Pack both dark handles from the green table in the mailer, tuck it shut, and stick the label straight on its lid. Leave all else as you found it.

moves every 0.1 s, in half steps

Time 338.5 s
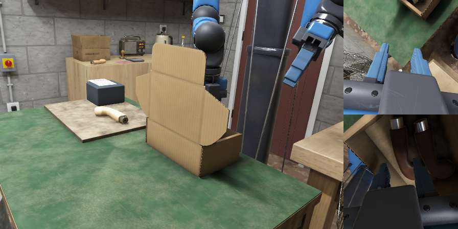C520 R525568427505600500404505471042e528501508 L569532411453586479536541584040e619511494

R466422553482526494500
R454436570475536493494
R447444579471542493500
R445444580471542493495
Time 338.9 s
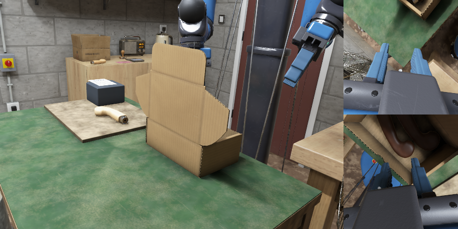C520 R515550442507597479400506496036e527509531 L569532411453586479536541584040e619511494

R453452568475536493500
R468466548482526494500
R482482525490514498500
hold
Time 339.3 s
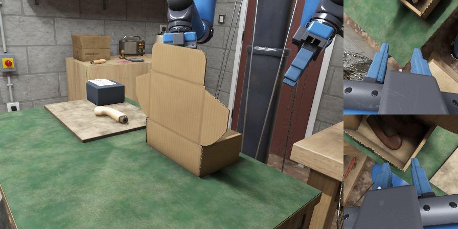C520 R507542453505593464402511515035e530511546 L569532411453586478536541584040e619511494

hold
R500500500
hold
B498502496
